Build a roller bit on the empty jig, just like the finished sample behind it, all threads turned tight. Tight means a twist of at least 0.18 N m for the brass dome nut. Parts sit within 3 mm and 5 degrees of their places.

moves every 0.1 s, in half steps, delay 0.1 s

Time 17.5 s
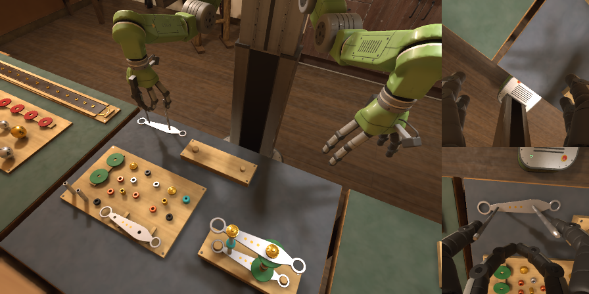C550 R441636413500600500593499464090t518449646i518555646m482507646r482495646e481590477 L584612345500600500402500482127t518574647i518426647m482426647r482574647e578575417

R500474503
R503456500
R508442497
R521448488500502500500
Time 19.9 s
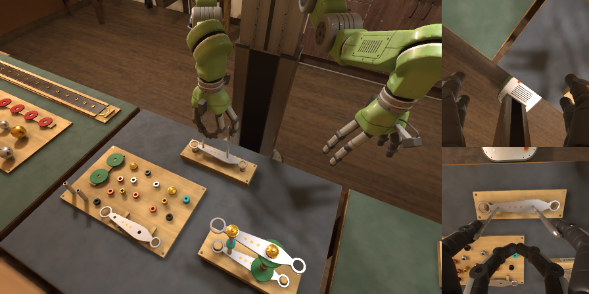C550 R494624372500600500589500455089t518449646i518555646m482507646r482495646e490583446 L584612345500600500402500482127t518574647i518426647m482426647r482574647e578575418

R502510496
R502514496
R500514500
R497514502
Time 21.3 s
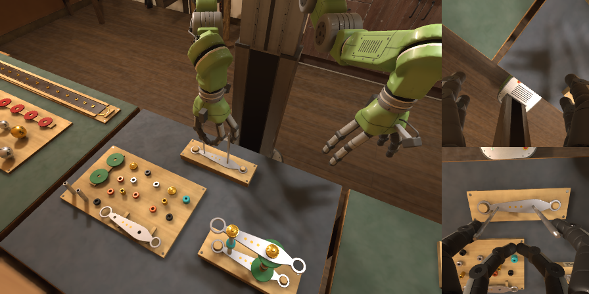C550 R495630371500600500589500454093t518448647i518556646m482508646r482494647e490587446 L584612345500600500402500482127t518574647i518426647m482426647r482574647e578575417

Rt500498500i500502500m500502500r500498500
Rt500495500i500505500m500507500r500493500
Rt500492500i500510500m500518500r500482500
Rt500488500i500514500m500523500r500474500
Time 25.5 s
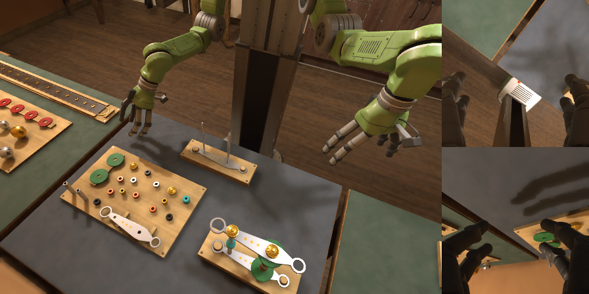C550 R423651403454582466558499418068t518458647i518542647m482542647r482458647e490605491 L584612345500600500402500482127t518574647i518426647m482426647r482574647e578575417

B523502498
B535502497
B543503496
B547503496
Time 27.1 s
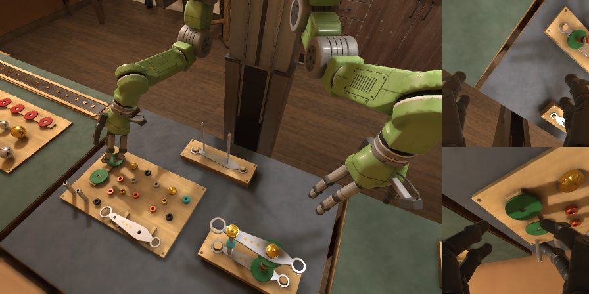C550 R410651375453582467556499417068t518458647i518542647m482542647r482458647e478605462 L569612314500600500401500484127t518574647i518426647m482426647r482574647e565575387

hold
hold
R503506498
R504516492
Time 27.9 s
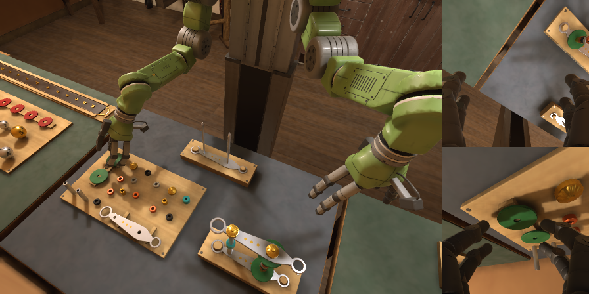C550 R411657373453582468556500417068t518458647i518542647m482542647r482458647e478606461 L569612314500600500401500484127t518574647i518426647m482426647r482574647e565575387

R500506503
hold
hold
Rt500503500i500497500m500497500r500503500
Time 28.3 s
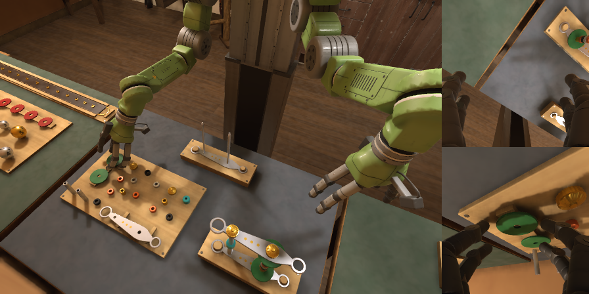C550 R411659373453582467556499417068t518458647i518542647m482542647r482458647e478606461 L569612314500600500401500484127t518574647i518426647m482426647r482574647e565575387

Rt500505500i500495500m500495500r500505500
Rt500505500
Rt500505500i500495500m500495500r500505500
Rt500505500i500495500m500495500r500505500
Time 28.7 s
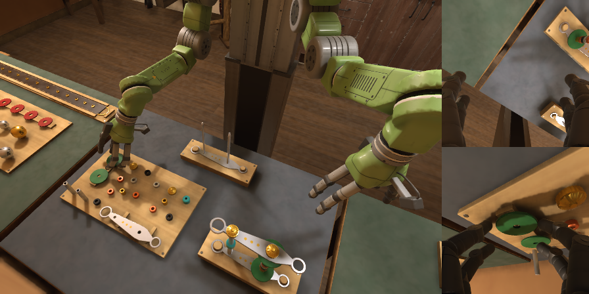C550 R411659373453582467556499417059t518463647i518538647m482538647r482462647e478606461 L569612314500600500401500484127t518574647i518426647m482426647r482574647e565575387

Rt500505500i500495500m500495500r500505500
Rt500505500i500495500m500495500r500505500
Rt500501500i500499500m500495500r500506500
Ri500500499m500495500r500506500
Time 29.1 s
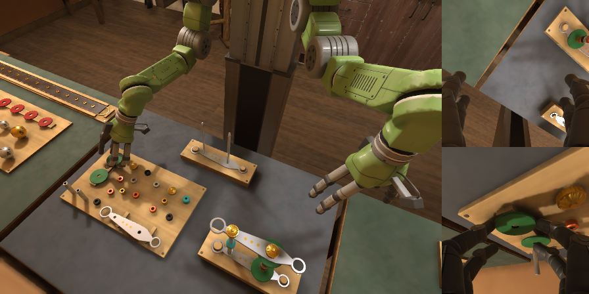C550 R411659373453582467556499417052t518467647i518535647m482532647r482468647e478606461 L569612314500600500401500484127t518574647i518426647m482426647r482574647e565575387

Rm500494500r500506500
Rm500494500r500506500
Ri500500501m500494500r500506500
Ri500500501m500494500r500506500
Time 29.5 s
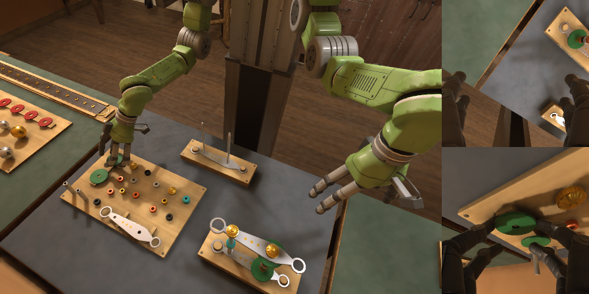C550 R411659373453582467556499417054t518466647i518536646m482526647r482475647e478606461 L569612314500600500401500484127t518574647i518426647m482426647r482574647e565575387

Rm500494500r500506500
Rm500494500r500506500
Rm500494500r500506500
Rm500494500r500506500
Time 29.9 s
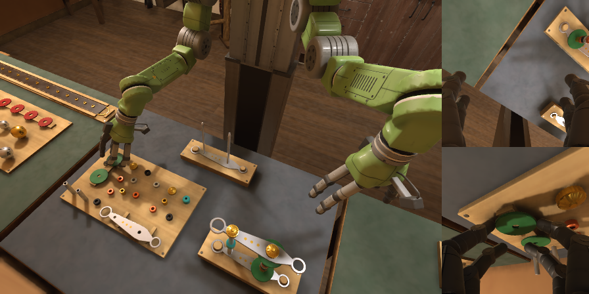C550 R411659373453582467556499417054t518466647i518536647m482519647r482481647e478606461 L569612314500600500401500484127t518574647i518426647m482426647r482574647e565575387

Rm500494500r500506500
Rm500494500r500506500
Rm500494500r500506500
Rm500494500r500506500
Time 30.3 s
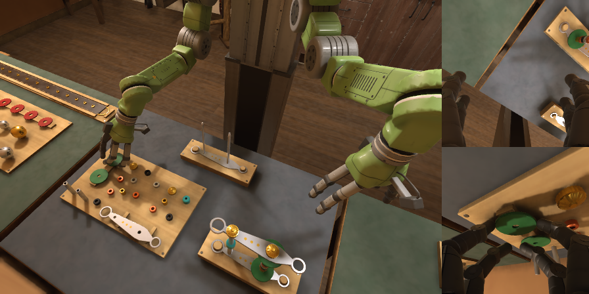C550 R411659373453582467556499417054t518466647i518536647m482513647r482488647e478606461 L569612314500600500401500484127t518574647i518426647m482426647r482574647e565575387

Rm500494500r500506500
Rt500501499m500496499r500503499
Rt500505499i500493499m500495497r500505497
Rt500509498i500488498m500491495r500510495
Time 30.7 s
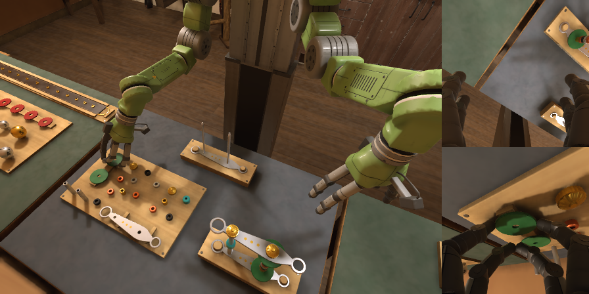C550 R411659373453582467556499417054t518467647i518536647m482507647r482493647e478606461 L569612314500600500401500484127t518574647i518426647m482426647r482574647e565575387

Rt500511498i500485497m500488494r500513494
Rr500512494
Rt500510498i500485497r500512494
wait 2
R502484503
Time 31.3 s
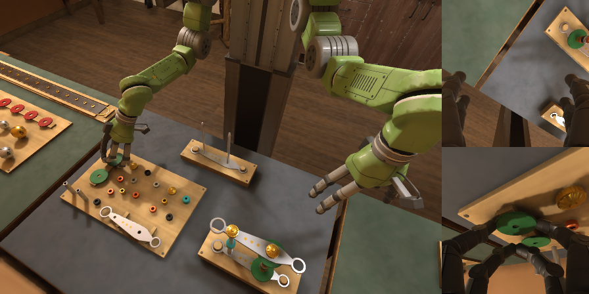C550 R411659373453582467556499417050t518468647i518534646m482506646r482495646e478606461 L569612314500600500401500484127t518574647i518426647m482426647r482574647e565575387

R507466502
R524444499500496500500
R544432499500490500500
R559424498500488500500
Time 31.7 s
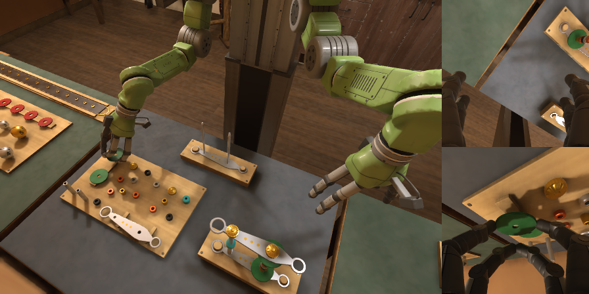C550 R415650373454582466558499419050t518468647i518534646m482506646r482495646e478605463 L569612314500600500401500484127t518574647i518426647m482426647r482574647e565575387

R567422499500488500500
R569422498500486500500
R570424497500486500500
R572426496500486500500
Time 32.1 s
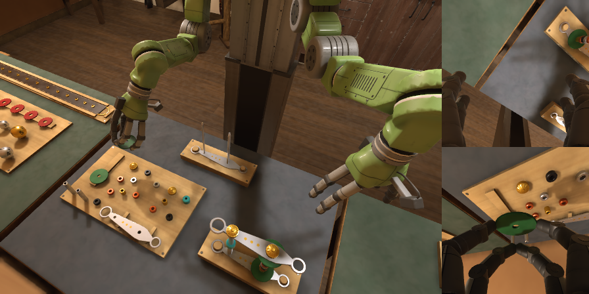C550 R431631372457582461567500425050t518468647i518534646m482506646r482495646e478602468 L569612314500600500401500484127t518574647i518426647m482426647r482574647e565575387

R576430498502486499500
R582436499502486499500
R586442498500486500500
R590452497500486500500
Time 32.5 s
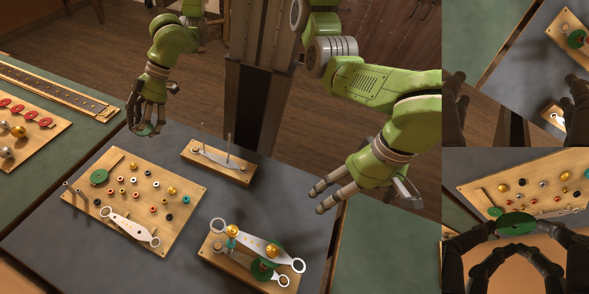C550 R449617371461582457574500433050t518468647i518534646m482506646r482495646e476598468 L569612314500600500401500484127t518574647i518426647m482426647r482574647e565575387

R595464496500486500500
R599478495499484498500
R602488496500486497500
R603496497502486499500e498492477
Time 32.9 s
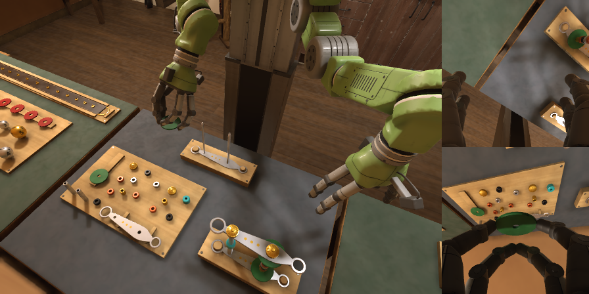C550 R467612370465582454580500440050t518468647i518534646m482506646r482495646e474597466 L569612314500600500401500484127t518574647i518426647m482426647r482574647e565575387

R605500496500486500500e501490474 Le500502500
R605502496500486500500
R602502498500486497500
R590504500500486497500
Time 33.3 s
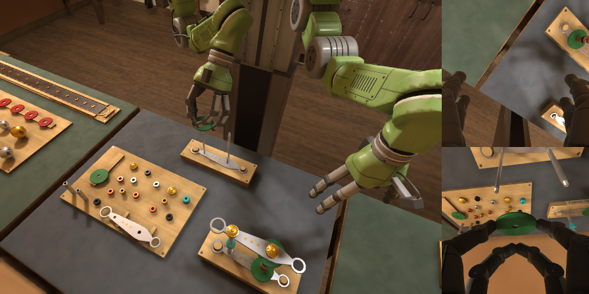C550 R493612368470582451586500449050t518469647i518534646m482506646r482495646e475595458 L569612314500600500401500484127t518574647i518426647m482426647r482574647e565576387

R574504499500488500500
R553502500
R533500500499496498500
R514498502
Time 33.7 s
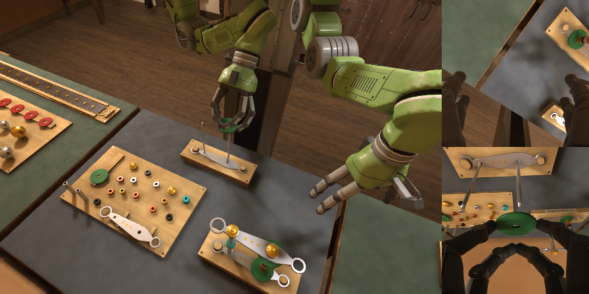C550 R505613368473582449589501454050t518469647i518534646m482506646r482495646e478595454 L569612314500600500401500484127t518574647i518426647m482426647r482574647e565576387

hold
hold
hold
hold
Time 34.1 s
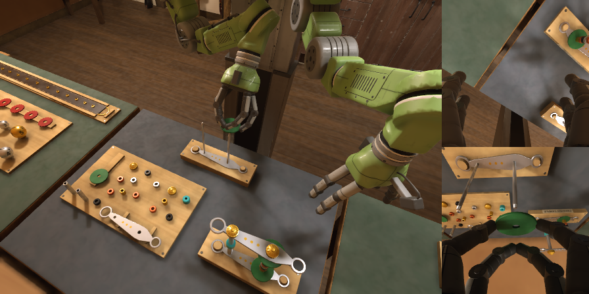C550 R506613368474582449589500454050t518468647i518534646m482506646r482495646e479595454 L569612314500600500401500484127t518574647i518426647m482426647r482574647e565576387

R500514503
R500528503
R498534504
R498534504
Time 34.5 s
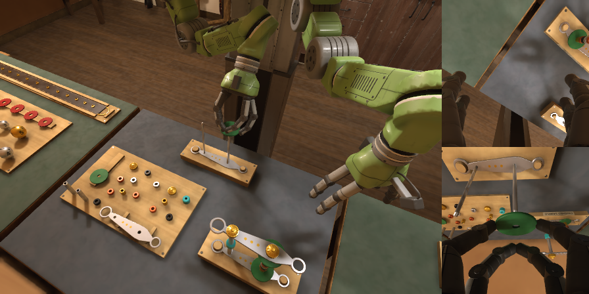C550 R506617368473582449589500454050t518469647i518534646m482506646r482495646e478596454 L569612314500600500401500484127t518574647i518426647m482426647r482574647e565576387

R500530503
R500530503
R500546503
R500566503
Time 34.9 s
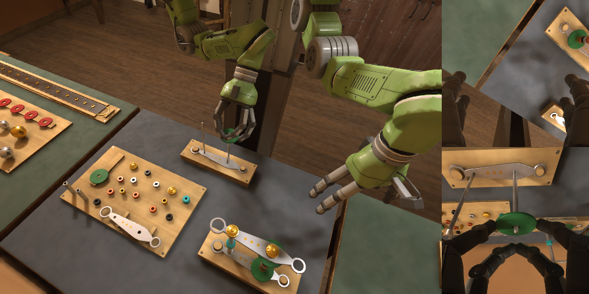C550 R505624368473582449589500454050t518469647i518534646m482506646r482495646e477599456 L569612314500600500401500484127t518574647i518426647m482426647r482574647e565576387

R498586504
R500594503
R500588503
R501576504
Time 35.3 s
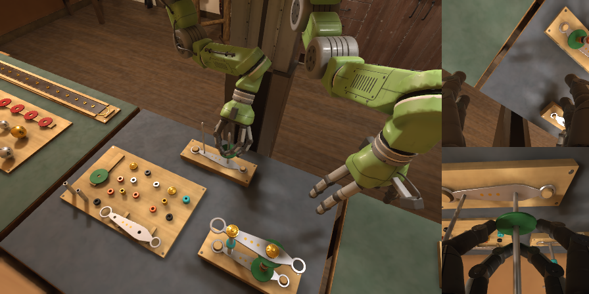C550 R505643368473582449589500454050t518468647i518534646m482506646r482495646e474603459 L569612314500600500401500484127t518574647i518426647m482426647r482574647e565576387

R501554504
R500532503t500508498i500489498m500491496r500509496
Rt500503500i500496500m500497499r500503499
R498502504t500499500i500501500m500501500r500499500
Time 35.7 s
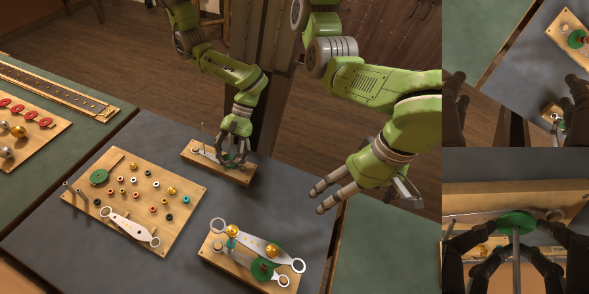C550 R506654368473582449589500454050t518468647i518535646m482506646r482495646e474605460 L569612314500600500401500484127t518574647i518426647m482426647r482574647e565576387

Rt500499500i500501500m500501500r500499500
Rt500498500i500502500m500502500r500498500
Rt500498500i500502500m500502500r500498500
Rt500494500i500505500m500507500r500493500
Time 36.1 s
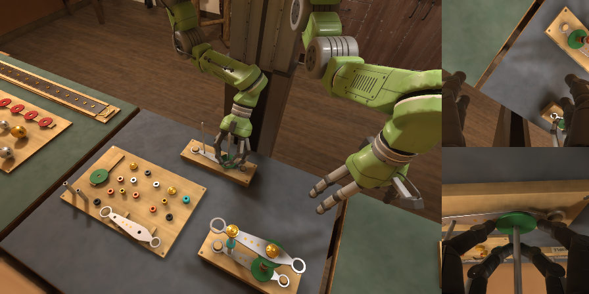C550 R505654368474582449589500454055t518466647i518537647m482509646r482492646e473605460 L569612314500600500401500484127t518574647i518426647m482426647r482574647e565576387

Rt500490500i500510500m500519500r500481500
Rt500486500i500514500m500528501r500472501
Rt500491500i500510500m500527501r500472501
Rt500497500i500511500m500518500r500481500
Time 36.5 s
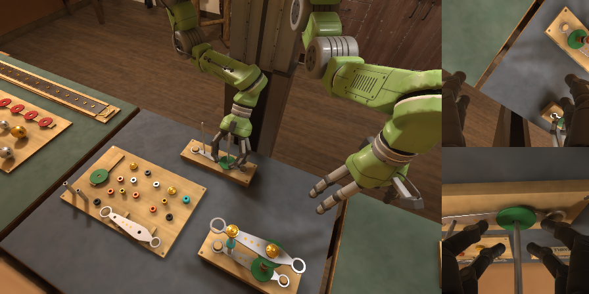C550 R505654368474582449589500454072t518454647i518542647m482529647r482472647e473605460 L569612314500600500401500484127t518574647i518426647m482426647r482574647e565576387

Rt500502499i500512499
Rt500504500i500513499
Rt500504500i500514499
Ri500515499m500501500r500499500
Rt500502500i500516498
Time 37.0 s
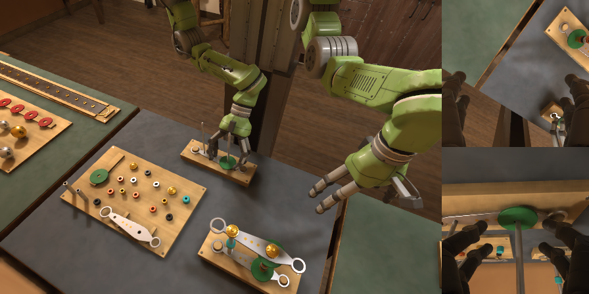C550 R505654368474582449589500454072t518456647i518544647m482541647r482459647e473605460 L569612314500600500401500484127t518574647i518426647m482426647r482574647e565576387

Ri500518498
R504496499t500503500i500504500m500497500r500503500
R504482499t500508500i500493500m500491500r500508500
R504464499t500512500i500489500m500488500r500512500
R503436500t500512500m500488500r500512500
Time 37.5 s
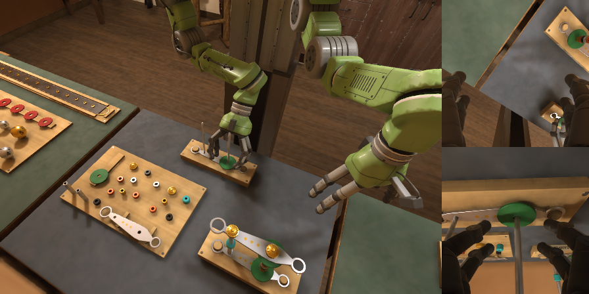C550 R505651368474582449589500455065t518462647i518544647m482537647r482463647e473605460 L569612314500600500401500484127t518574647i518426647m482426647r482574647e565576387

R501410502t500512500i500488500m500488500r500512500
R498396504t500510500i500488500m500493500r500511500
R498394504t500505500i500488500m500494500r500506500
R500396503i500498499m500497499r500503499
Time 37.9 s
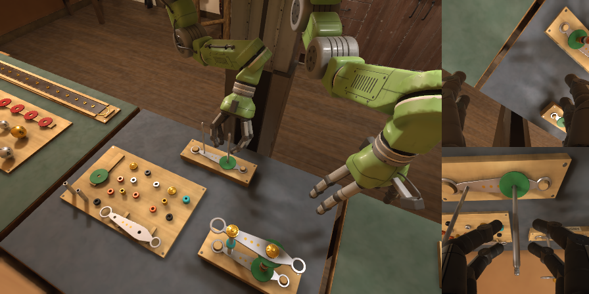C550 R506632368474582448589500455036t518477647i518529647m482525647r482476647e475602458 L569612314500600500401500484127t518574647i518426647m482426647r482574647e565576387

R498402501t500506498i500494498m500491497r500508497
R488422494501502502500t500502500i500496500m500498500r500501500
R472444483t500503499i500495499m500497499r500503499
R449470466500502500500t500504499i500491499m500494499r500507499
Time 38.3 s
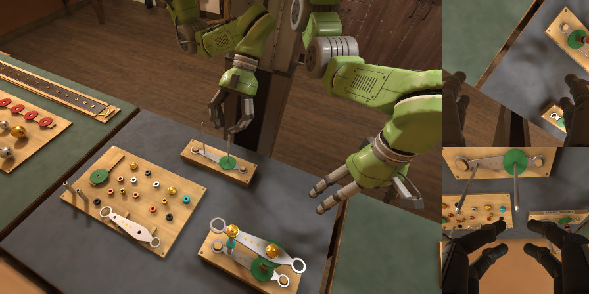C550 R504613367474582449589500454026t518481646i518523646m482519646r482481646e478597454 L569612314500600500401500484127t518574647i518426647m482426647r482574647e565576387

R430488450t500499501i500499501m500501501r500498501
R418496444
R415500444i500503501
R421508445
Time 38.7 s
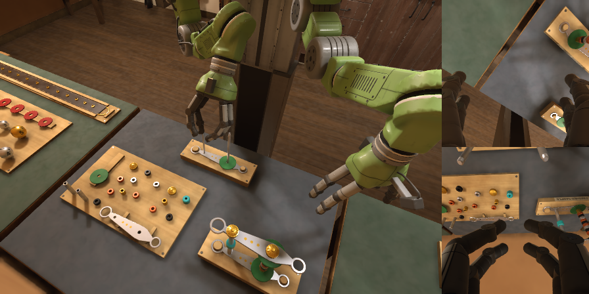C550 R489611356474582449589500454024t518480647i518520647m482519646r482480646e479597450 L569612314500600500401500484127t518574647i518426647m482426647r482574647e565576387

R431520452t500499500
R443546461
R451572469498502501500 L500498503
R458588474
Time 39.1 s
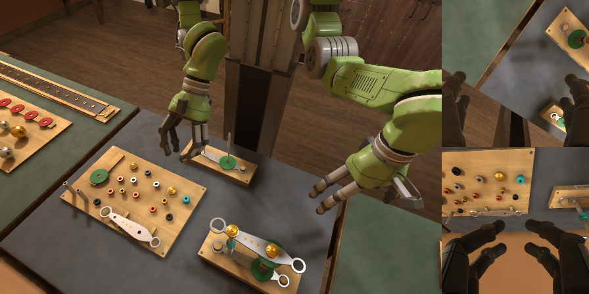C550 R474618345473582450589500454026t518479647i518521646m482520647r482479647e478599445 L569612314500600500401500484127t518574647i518426647m482426647r482574647e565576387

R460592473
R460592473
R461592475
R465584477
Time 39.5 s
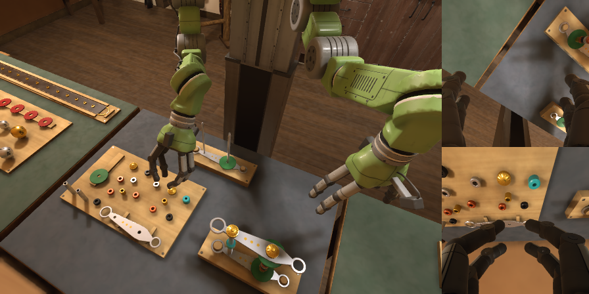C550 R465638339473582450588500453026t518479647i518521646m482520647r482479647e477603445 L569612314500600500401500484127t518574647i518426647m482426647r482574647e565576387

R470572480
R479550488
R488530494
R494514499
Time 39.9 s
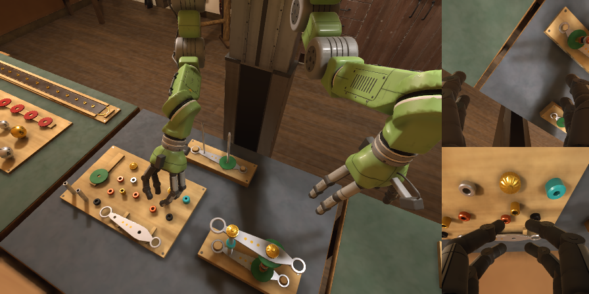C550 R459651334473582450588500453026t518479647i518521646m482520647r482479647e476605443 L569612314500600500401500484127t518574647i518426647m482426647r482574647e565576387

hold
hold
R509498498500504500500
R518498494500506500500
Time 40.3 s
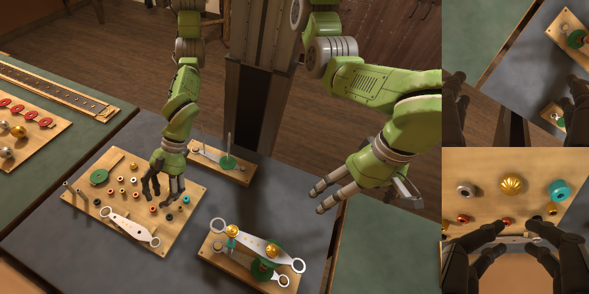C550 R459652334473582449588500453026t518479647i518521646m482520647r482479647e475605443 L569612314500600500401500484127t518574647i518426647m482426647r482574647e565576387

R529500488500508500500
R532500486500510500500
R526498488500508500500
R516500495500504500500
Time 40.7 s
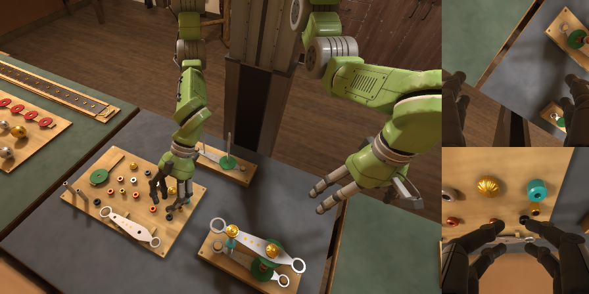C550 R465652331469582452584500446026t518479647i518521646m482520647r482479647e477605438 L569612314500600500401500484127t518574647i518426647m482426647r482574647e565576387

hold
R501498504
hold
hold
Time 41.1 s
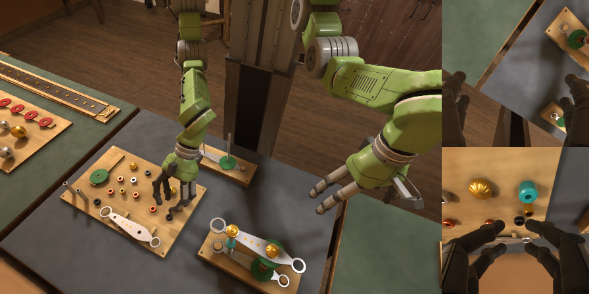C550 R466652331469582452584500446026t518479647i518521646m482520647r482479647e478605438 L569612314500600500401500484127t518574647i518426647m482426647r482574647e565576387

R510500497500494500500
R521500492500488500500
R523498490500486500500
R518498494499486498500
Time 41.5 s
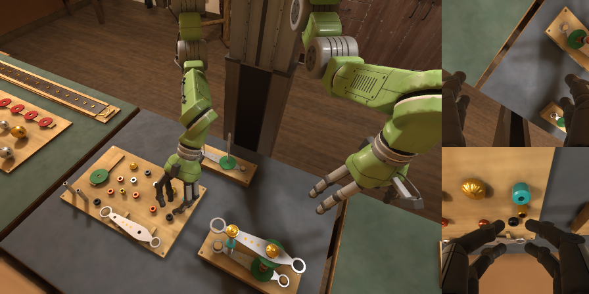C550 R469653329471582450587501451026t518479647i518521646m482520647r482479647e478604437 L569612314500600500401500484127t518574647i518426647m482426647r482574647e565576387

R510498497
hold
hold
hold
R497512502
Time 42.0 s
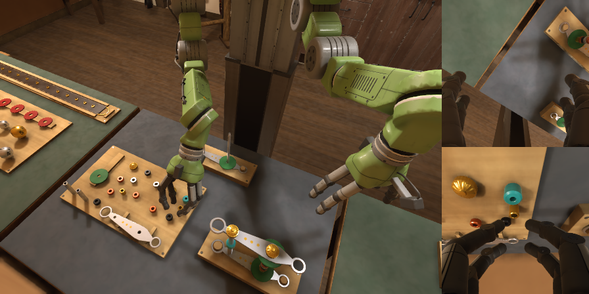C550 R471653328474582449589500455026t518479647i518521646m482520647r482479647e478604437 L569612314500600500401500484127t518574647i518426647m482426647r482574647e565576387

R496524501
R497526500
R498520501
R498512504
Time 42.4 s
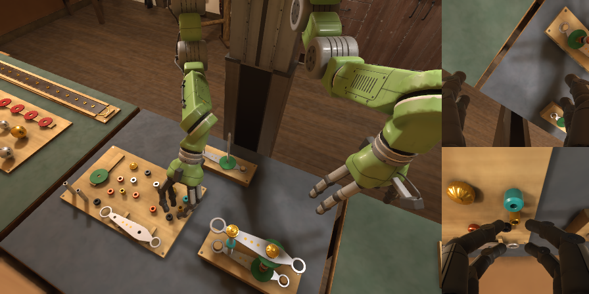C550 R471657328474582449589500455026t518479647i518521646m482520647r482479647e478605437 L569612314500600500401500484127t518574647i518426647m482426647r482574647e565576387

hold
hold
Rt500504500i500498500m500497500r500503500
Rt500506500i500495500m500495500r500505500
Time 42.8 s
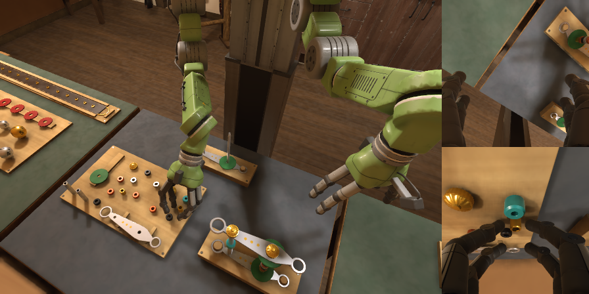C550 R471658328474582449589500455025t518480647i518521646m482520647r482479647e478605437 L569612314500600500401500484127t518574647i518426647m482426647r482574647e565576387

Rt500506500m500495500r500505500
Rt500506500i500495500m500495500r500505500
Rt500506500i500495500m500495500r500505500
Rt500506500i500495500m500495500r500505500
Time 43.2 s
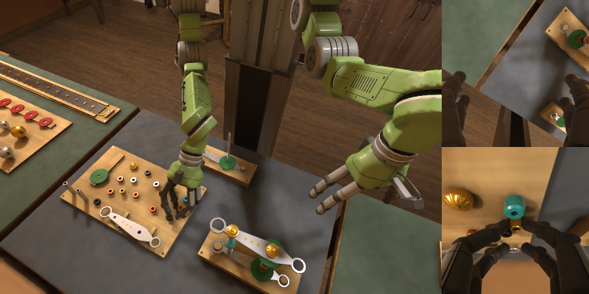C550 R471658328474582449589500455013t518487647i518516647m482514647r482485647e478605437 L569612314500600500401500484127t518574647i518426647m482426647r482574647e565576387

Rt500501500i500500499m500495500r500505500
Rt500500499i500500499m500495500r500505500
Rm500495500r500506500
Rm500495500r500506500
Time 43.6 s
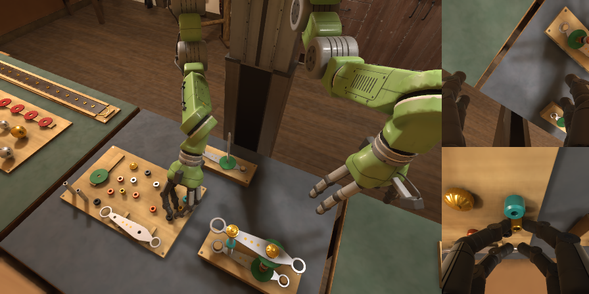C550 R471658328474582449589500455013t518487647i518517647m482509647r482491647e478605437 L569612314500600500401500484127t518574647i518426647m482426647r482574647e565576387

Rt500503499i500498499m500498499r500502499
Rt500506498i500493498m500494497r500506497
Rt500509496i500488495m500489494r500510494
Rt500510496i500486495m500488494r500512494
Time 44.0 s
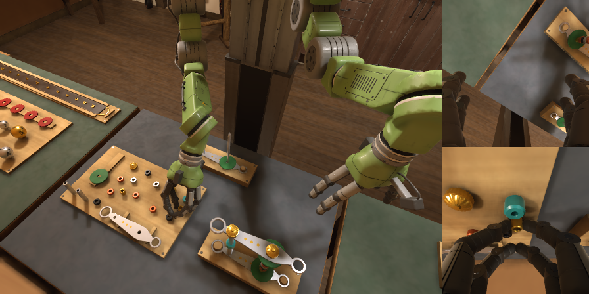C550 R471658328474582449589500455011t518489647i518516646m482506646r482494646e478605437 L569612314500600500401500484127t518574647i518426647m482426647r482574647e565576387

hold
hold
R500484503
R502464506
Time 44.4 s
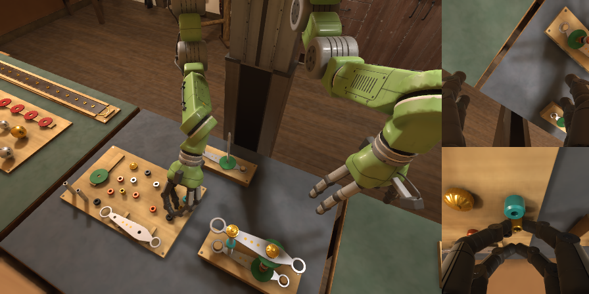C550 R471657328474582449589500455010t518489646i518515646m482506646r482494646e478605437 L569612314500600500401500484127t518574647i518426647m482426647r482574647e565576387

R511440514
R519424526
R528412534
R532410539
